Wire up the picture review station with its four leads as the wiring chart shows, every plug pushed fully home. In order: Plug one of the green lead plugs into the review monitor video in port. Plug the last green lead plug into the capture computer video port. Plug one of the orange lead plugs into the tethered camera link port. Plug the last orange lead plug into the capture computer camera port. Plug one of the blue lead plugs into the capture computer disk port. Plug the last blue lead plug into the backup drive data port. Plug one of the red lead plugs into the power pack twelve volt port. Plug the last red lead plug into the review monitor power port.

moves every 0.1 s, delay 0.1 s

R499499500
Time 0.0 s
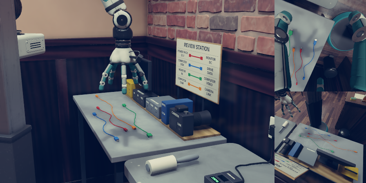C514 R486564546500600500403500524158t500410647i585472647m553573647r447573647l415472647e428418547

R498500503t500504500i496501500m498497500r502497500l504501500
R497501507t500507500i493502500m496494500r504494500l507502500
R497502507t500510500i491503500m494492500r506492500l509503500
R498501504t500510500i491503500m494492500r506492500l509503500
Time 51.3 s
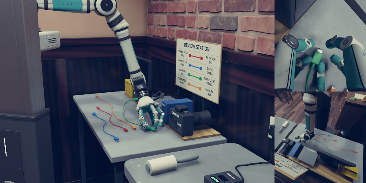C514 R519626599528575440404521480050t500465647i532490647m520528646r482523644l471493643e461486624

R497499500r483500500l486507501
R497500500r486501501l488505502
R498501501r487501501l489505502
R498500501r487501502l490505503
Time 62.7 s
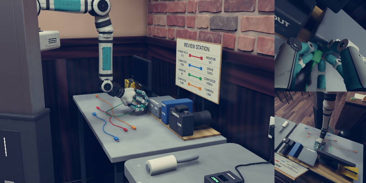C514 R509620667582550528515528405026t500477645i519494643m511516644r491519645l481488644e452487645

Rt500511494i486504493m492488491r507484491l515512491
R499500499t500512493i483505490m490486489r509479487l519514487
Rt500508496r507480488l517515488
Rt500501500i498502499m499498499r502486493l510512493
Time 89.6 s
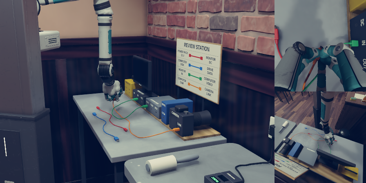C514 R469614682517576563587519454004t500491640i508498639m504507640r495513642l489489643e452466639

R518500480501519499500t500499500i497501498m496495497r502490494l508511494
R517500480501519499500t500494503i505499503m500502502r496497499l499508499
R517500481501518499500t500491504i510498505m503506504r493501502l494506502
R518500481501518499500
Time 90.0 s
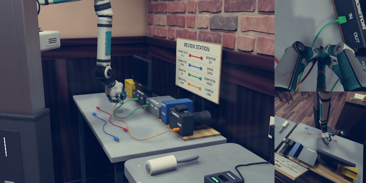C514 R478615674535574557571519432010t500487642i511496641m504508641r492515644l486490644e454467637

R518500481501519499500t500500499i500501500m500499500r500493498l503506498
R518500481501519499500t500513493i482505489m491486489r511480487l520510487
R518500481501519499500t500522486i470509477m484476477r518471475l531514475
R519500481501519498500t500518488r516472476
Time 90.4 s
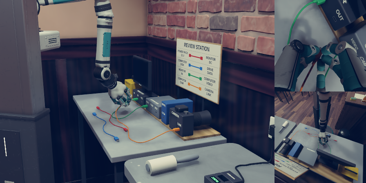C514 R485615666548573548552520417010t500487642i512497641m503507641r492515644l486491644e454468636

R519500481501518498500t500510494i485505488m495491493r510478484l519513484
R518500482501518499500t500503498i494501496m504500503r501485492l511510491
R518500482500519499500t500496502i503498502m512511513r493496500l504506497
R519502484500519499500t500490505i511496507m516516517r488503505l496503502
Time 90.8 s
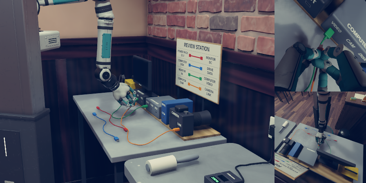C514 R494616658561572534528521406003t500491640i507500638m492496628r501511640l488493643e455469636

R520503488501519499500i510496506m516516516r489503505l496503502
R521505494501518499500m511513510l498502500
R520506498501516499500t500508496i489502493m496496496r505487492l513506491
R516506500500513500500t500519488i475507482m486481482r514477481l527510480
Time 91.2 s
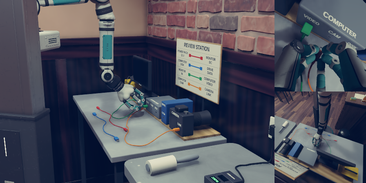C514 R505618652569571514498522402017t500482645i517496644m507511644r491516645l483493646e454473639

R511504501500509500500t500522485i471508476m483476476r517473475l531513474
R506501501500505499500t500513491i481507485m489485485r512475480l523513481
Rt500506496i490503493m501496499r504482488l514511488
Rt500500501i498500499m507503506r498490495l507508494
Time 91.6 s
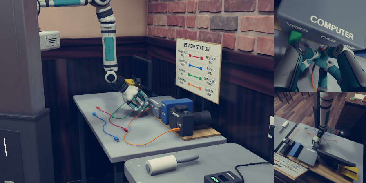C514 R510620652571570506487522403003t500491640i506501638m493499631r500512641l489492643e453475641

Rt500494503i506497504m513512513r492499502l499505499
Rt500491504i511496506m516516515r489503504l495503501
Ri509496505m514515513l496503501
Rt500501500i499500500m505505505r499494498l504503498
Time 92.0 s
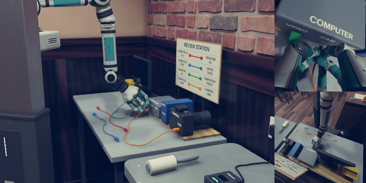C514 R510620652571570506487522403012t500484643i515498643m503507640r492516644l483494645e453475641

Rt500512493i483505489m492488491r510482488l519507488
Rt500521487i472508478m484477479r516473478l530511477
Rt500518488i475508479m485479479r514474477l529513476
Rt500508495i485506489m493490491r508479485l518512486
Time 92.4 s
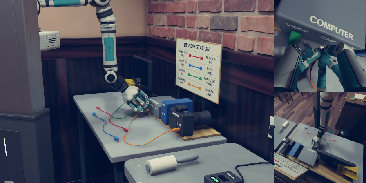C514 R510620652571570506487522403002t500491640i509499640m498502636r498515643l490493642e453475641

Rt500502499i494501496m503499501r501485492l509509492
Rt500496502i502498501m508506506r496492498l501506498
Rt500490505i510496505m513512510r491499502l493503502
hold
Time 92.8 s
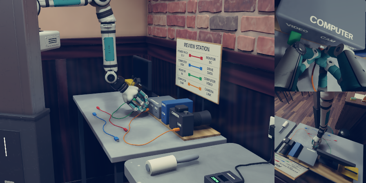C514 R510620652571570506487522403004t500489641i510499641m497502635r497515643l487493643e453475641

Rt500495503
Rt500509495i487503493m495493495r507486491l514506492
Rt500520488i474508481m485479482r515476480l528510480
Rt500521486i471508477m483477477r517473476l532512475
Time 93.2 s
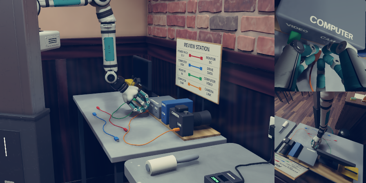C514 R510620652571570506487522403014t500485643i515497643m506511643r493515644l483493645e453475641

Rt500512492i481507485m489485485r511476481l523513481
Rt500505497i489503492m499496497r505481488l513510489
Rt500499501i498499499m507503505r498489495l505507495
Rt500493504i506497504m511509509r493496500l497505501
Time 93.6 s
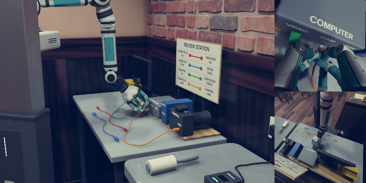C514 R510620652571570506487522403003t500492639i507501639m495502634r499514642l489493642e453475641

Rt500490505i510496506m513512511r491500502l493503503
Rt500492505i508496506m512512511r493499503l491501504
Rt500499500i499500499m503503503r500493498l502503498
Rt500512493i482505488m490486489r511482488l520507487
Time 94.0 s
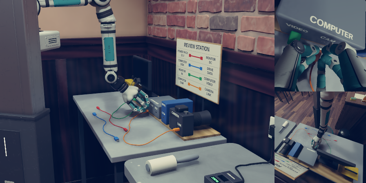C514 R510620652571570506487522403016t500483645i517497645m506511643r491516645l481494646e453475641

Rt500522485i471509476m482475476r518473476l532511475
Rt500519487i475508478m484478477r515474476l531513474
Rt500511493i481508485m489486487r511475480l522513482
Rt500504498i490502494m500495499r503482489l513510490
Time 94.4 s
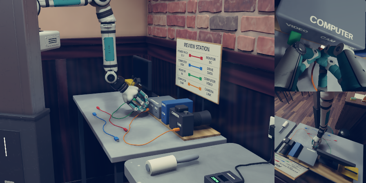C514 R510620652571570506487522403002t500492639i508500639m495501634r500514642l489492642e453475641

Rt500499501i498500499m505502504r498488495l506508496
Rt500493504i506498504m510508508r493496500l498505501
Rt500491504i510496505m512512509r491499501l494503502
Rt500493505i509497506m513514511r492499503l491501503
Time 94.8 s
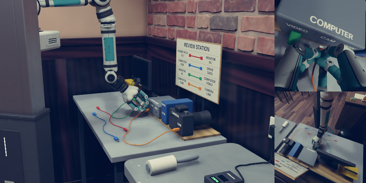C514 R510620652571570506487522403005t500487642i512499642m498502637r496515644l486494644e453475641

Rt500499501i500499500m503504504r500493498l503503499
Rt500512493i482505489m491487490r511481487l520508488
Rt500521485i470509476m482474476r518473475l533512475
Rt500519486i473508477m483477476r516473474l532514473
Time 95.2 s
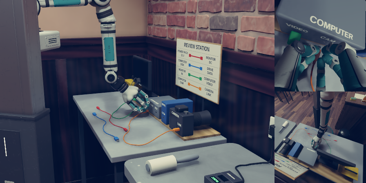C514 R510620652571570506487522403005t500490641i510497641m503505641r495513644l486491645e453475641

Rt500511493i481508484m489486486r512474479l523514480
Rt500504498i490503493m500495498r504481488l515511488
Rt500499501i498500499m505501504r499488494l507509494
Rt500493503i506498503m509508508r494495499l499506499
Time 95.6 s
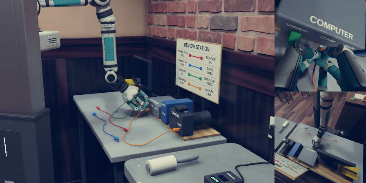C514 R510620652571570506487522403003t500491640i508500640m495501635r499513643l489492643e453475641

Rt500491505i509497505m512511510r492498502l495504502
Rm511511509r493498501
Rt500502499i497500498m502503502r501490495l506504496
Rt500514492i480505487m490487489r512479484l522509485
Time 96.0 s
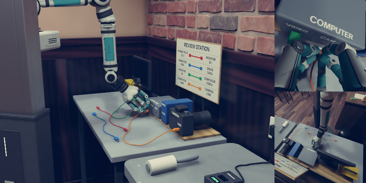C514 R510620652571570506487522403013t500483644i516498644m504507642r492515646l483494646e453475641

Rt500522484i470509475m482477475r518470472l532513472
Rt500517488i475509479m485481479r515471474l528514475
Rt500508495i485505489m496492494r507477484l518512485
Rt500502499i494501496m502499501r501485491l511509492
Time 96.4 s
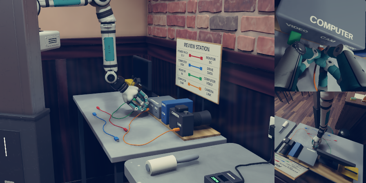C514 R510620652571570506487522403002t500491639i507500639m494500634r500513642l489492643e453475641

Rt500497502i502499501m507506506r496491497l503507497
Rt500491505i510497505m511512510r491499502l495504502
Rm511512510
Ri505497503l498502501
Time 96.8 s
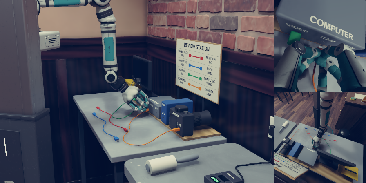C514 R510620652571570506487522403008t500485643i513498643m500504638r495516645l485494645e453475641

Rt500509495i487503492m495495495r508483489l515506490
Rt500520488i474507481m485481481r516473478l528510479
Rt500521486i472509477m483477476r518471473l531513474
Rt500512491i481507484m489486486r514473477l522513481
